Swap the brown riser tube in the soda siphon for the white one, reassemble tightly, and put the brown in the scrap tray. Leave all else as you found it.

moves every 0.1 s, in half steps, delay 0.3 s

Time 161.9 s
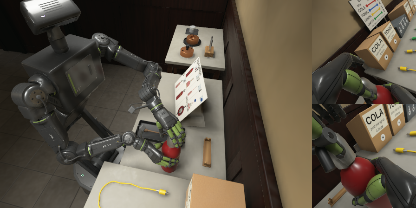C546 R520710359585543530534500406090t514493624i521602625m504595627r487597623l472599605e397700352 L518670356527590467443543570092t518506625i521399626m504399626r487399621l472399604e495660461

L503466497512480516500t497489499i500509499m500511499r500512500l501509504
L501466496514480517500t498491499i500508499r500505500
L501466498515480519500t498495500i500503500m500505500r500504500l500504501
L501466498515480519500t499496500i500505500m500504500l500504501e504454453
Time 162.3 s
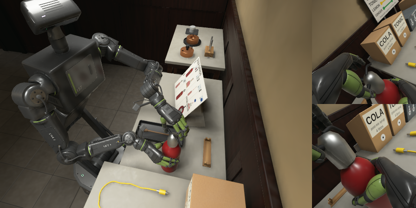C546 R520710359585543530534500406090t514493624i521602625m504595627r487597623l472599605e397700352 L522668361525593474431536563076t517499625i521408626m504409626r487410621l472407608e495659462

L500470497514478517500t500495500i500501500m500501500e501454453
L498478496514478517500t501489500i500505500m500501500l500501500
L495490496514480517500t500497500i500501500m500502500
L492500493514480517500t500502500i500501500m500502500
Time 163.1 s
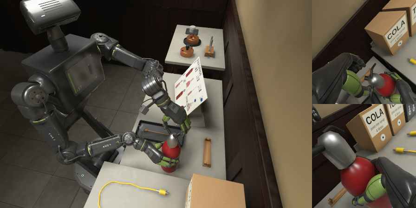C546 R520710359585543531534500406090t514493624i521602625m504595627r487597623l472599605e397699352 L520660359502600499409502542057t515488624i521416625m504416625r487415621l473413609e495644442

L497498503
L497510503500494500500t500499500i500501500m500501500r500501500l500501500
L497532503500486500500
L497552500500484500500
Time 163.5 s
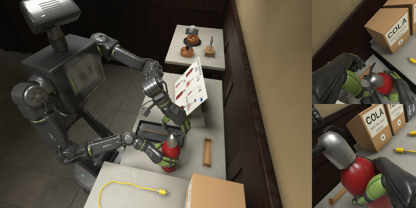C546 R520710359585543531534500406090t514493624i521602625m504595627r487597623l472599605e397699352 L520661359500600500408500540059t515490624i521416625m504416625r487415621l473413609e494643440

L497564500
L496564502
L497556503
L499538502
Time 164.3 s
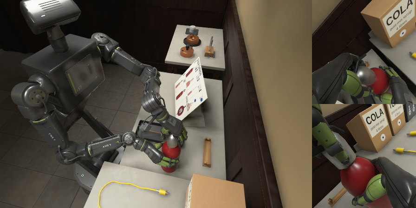C546 R520710359585543531534500406090t514493624i521602625m504595627r487597623l472599605e397699352 L520680359500600500405500532058t515490624i521416625m504417625r487416621l473414609e491653441

hold
Lt500489500i500512500m500512500r500512500l500510500
Rt502539501 L497498503t500501500i500501500m500501500r500504500
Lt501487497i500508498m500503498
Lt502473493i499514497m500507498
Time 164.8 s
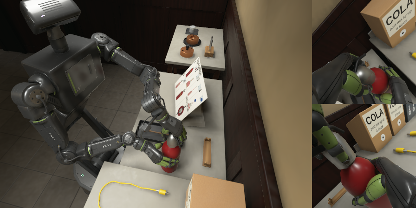C546 R520710359585543531534500406090t514493624i521602625m504595627r487597623l472599605e397699352 L520680359500600500405500532044t515482624i521423626m504423626r487424622l473423610e491654441

Lt503464488i499521495m500511497
Lt503466489
L499498502500522500500t503465489i499523495m501513497r500502500l500503500
L499498502500562500500t503466489e520498544
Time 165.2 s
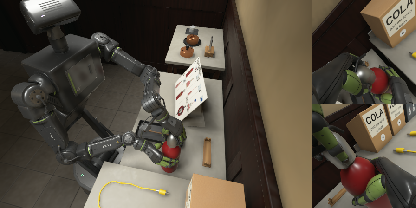C546 R520710359585543531534500406090t514493624i521602625m504595627r487597623l472599605e397699352 L520680359500600500405500532042t515480624i521423626m504423625r487429621l473426610e491654441

L497498503499590502500i499523494
L499500504499600502500
L499500502499590502500
L497498500500572500500
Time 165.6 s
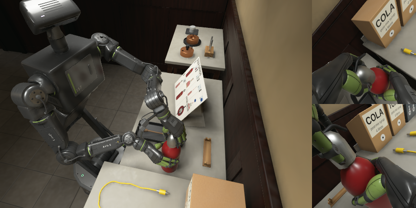C546 R520710359585543531534500406090t515493624i521602625m504595627r487597623l472599605e397700352 L520680359500600501419500559041t516480624i521423626m504424625r487430621l472429610e493654446

L496498499500558500500
L494500500499556502500t496466488
L494500500499556502500
L494500500500556500500t492466488i501524494
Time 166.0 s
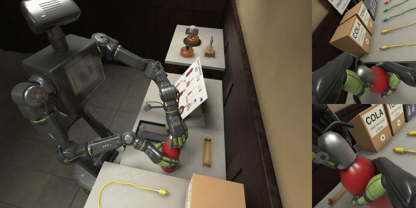C546 R520710359585543530534499406090t515493624i521602625m504595627r487597623l472599605e397700352 L521680360500600501466500594040t521480624i520423625m503425625r487431621l472429610e496653453

L494500500500544500500
L493500499500524500500t490466488
Lt486466488
L493500502
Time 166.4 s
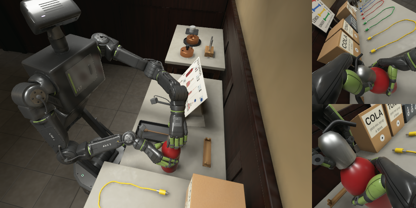C546 R519710359585543529533499405090t515493624i521602625m504595627r487597623l472599605e397700353 L521680360500600500503500600039t524479624i518423625m503426625r487431621l472429610e496651451

Lt484465487m502509497
L495500503500516500500
L493500502500532500500t482465487i503524494
L493500502500534497500
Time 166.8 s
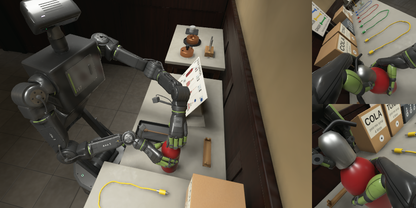C546 R519710358586543528532499405090t515493624i521602625m504595627r487597623l472599605e397700354 L521680359500600500507500600039t525479624i518423625m503427625r487431621l472429610e496650450

L492500501500522497500t484465487i503523495
Rt499538501
hold
L492500503498512499500
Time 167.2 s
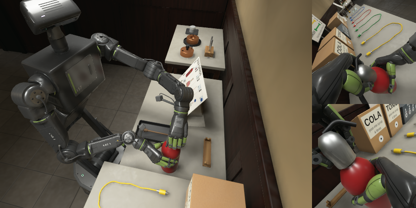C546 R519710358586543527531498405090t516494624i520601625m504595626r487597623l472599605e397700354 L521680359499600500520500598039t522480624i519423625m503427625r487431621l472429610e496649448

hold
hold
Rt497538501 L490500502500498497500t492482496i501512499m501504499
L490500502500486497500t501500500i500501500m500501500
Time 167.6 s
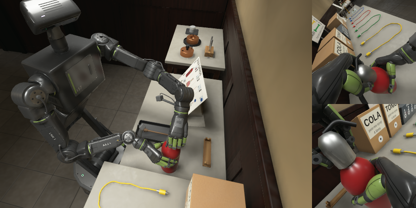C546 R519710358586544526530498405089t516494624i520602625m504596626r487597623l472599605e397700355 L521680359499600500521500598039t522480624i519423625m503427625r487431621l472429610e496649447

L492500503500490500500t501502500i500498500m500498500r500498500l500498500
Lt501503500i500496500m500496500r500495500l500495500
Lt499511500i501489500m500489500r500487500l500485500
Lt496512500i502488500m501488500r500487500
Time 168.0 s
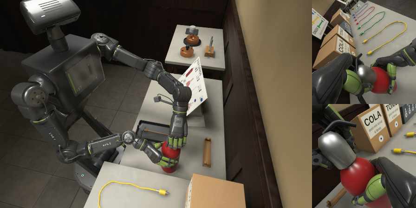C546 R519710359586543528531499405090t515494624i520601625m504596627r487597623l472599605e397700354 L521680359500600500512500599042t521482625i518422625m503426625r487431621l472429610e496650449

Lt495508500i503489500m501493500r500490500l500490499
Lt496501500i503493500
Lt497498500i504496500m500501500
Li504499500
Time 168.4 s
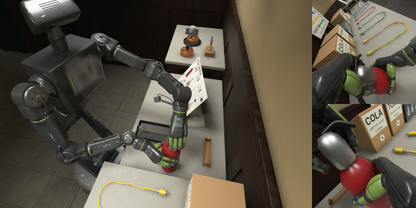C546 R519710359585543530533500406090t514493624i521601625m504596627r487597623l472599605e397700353 L521680359499600500512500599064t519492625i518411625m504415625r487418622l472415610e496650449

Li502504500
Li501505500
Li500506500
Li500506500
Lt499498500i501502501m500501500
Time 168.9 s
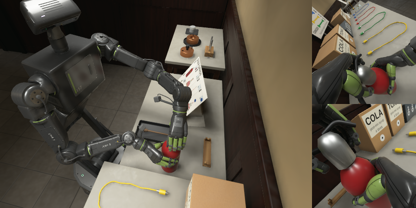C546 R519710359585543530533500406090t514493624i521601625m504596627r487597623l472599605e397700353 L521680360499600500512500599065t516492625i521407625m504415625r487415622l472413609e496650449

Lt500488500i501506501m500504500
Lt500480498i501509500m500506499
L493500502500498497500
L493500502500476497500t499489498i501508499m500505499r500507500l500506500
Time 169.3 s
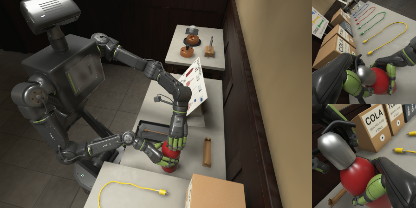C546 R519710359585543530533500406090t514493624i521601625m504596627r487597623l472599605e397700353 L521680359499600500512501599062t516491625i520412625m504415625r487415622l472413609e496650449

Rt500529502i501490502m499485499r501495501 L493496502501454498500t499493499i501505500m500504500r500509500l500509500
Rt500510502i500497501m500495500r500498500 L494478500500462500500t502496500i501502501m500502501e507492514
Rt500499500i500501500m500501500r500501500l500501500 L496456499498482499500t504499500i500499501
Rt500497499i500503499m500503500r500503500l500503499 L497434500500490497500t503500500m500501500
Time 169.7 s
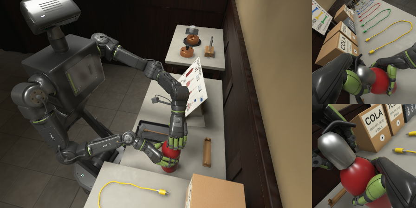C546 R519710359585543530533500406090t514494624i521601625m504596627r487597623l472599605e397700353 L521680360500600500500500600045t514481624i520420625m504422624r487419622l472417609e496651451

Rt500496499i500503499m500505500l500504498 L497422500500490500500t500501500i500498500
Rt500487495i500513493m500517495r500517494l500510493 L498416506500490500500t498499500i500501500m500502500r500501500l500503500
Rt500482490i500522485m500519491r500520490l500514490 L495426514500490500500t498507500i501498499m500495500r500493500l500493500
Rt503485492i500518488m500514493 L495438530t499509500i500497500m500493500r500491500l500491500
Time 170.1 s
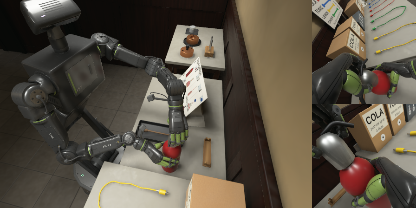C546 R520710359585544531534500406096t514490623i521604625m504598627r487599623l472600605e397700352 L520670360500600500485500599045t517482624i520420626m504423625r487423622l472422609e498647452

R494496500t500493494i500506495m500510493r500510494 L493454547500496500500
R473484492t500498498i500498501 L490466566m500496500
R445470481i500497503l499504496 L488476577i500499500
R423458473e437496453 L486482580
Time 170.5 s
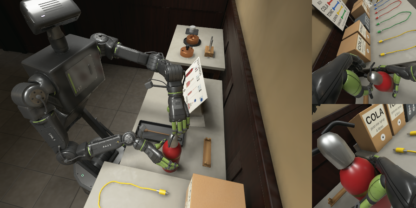C546 R520710359585544531534500406096t516473615i521624612m504617619r487618614l473613596e397699352 L519656364500600499479501598055t515488624i521417625m504418625r487417622l472415609e500640453

R410452469e427492447 L486482580
R406446474e426488451 L485482575
R409444482e431484461 L488484569
R426450491e444484470 L491488556
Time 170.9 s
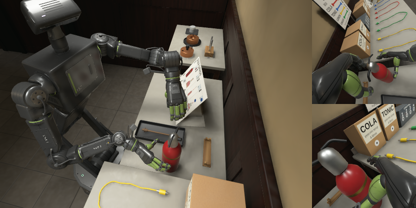C546 R507704354585544531534500406096t515474614i521621615m504621616r487622612l472614595e388699347 L517651380501600499478501598060t515491624i521415626m504415625r487415622l472414609e502641466

R446460498e463486478 L493492542
R472476499 L496494523
hold
hold
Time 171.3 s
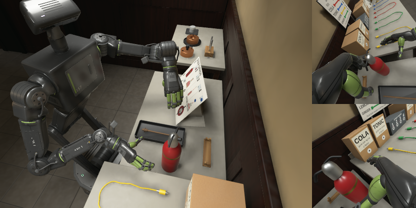C546 R490693351584544531534500406096t515474614i521621615m504621616r487622612l472614595e373697338 L515648393501600499478501598060t515491624i521415626m504415625r487415622l472414609e501642479

hold
hold
hold
R497498503 L497498503
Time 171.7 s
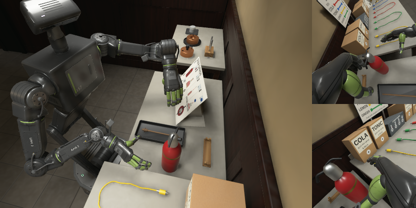C546 R488691351584544531534500406096t515474614i521621615m504621616r487622612l472614595e371696336 L515648395500600500479500598060t515491624i521415626m504415625r487415622l472414609e501642481

R496498505
R497498503
hold
hold
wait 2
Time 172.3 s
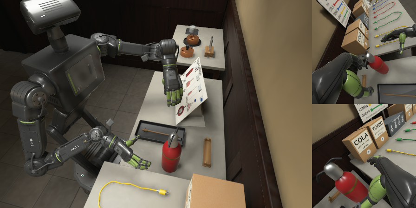C546 R488691351584544531534500406096t515474614i521621615m504621616r487622612l472614595e371696337 L515648395500600500479500598060t515491624i521415626m504415625r487415622l472414609e501641481

hold
hold
hold
hold
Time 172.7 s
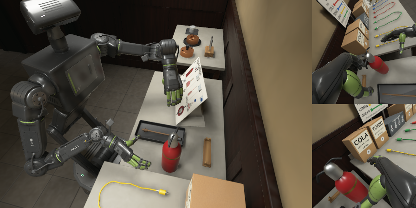C546 R488691351584544531534500406096t515474614i521621615m504621616r487622612l472614595e371696337 L515648395500600500479500598060t515491624i521415626m504415625r487415622l472414609e501642481

hold
hold
hold
hold
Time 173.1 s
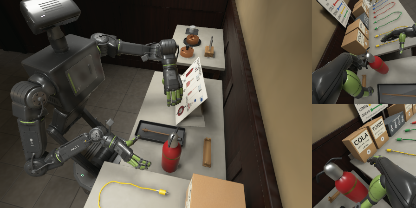C546 R488691351584544531534500406096t515474614i521621615m504621616r487622612l472614595e371696337 L515648395500600500479500598060t515491624i521415626m504415625r487415622l472414609e501642481

done
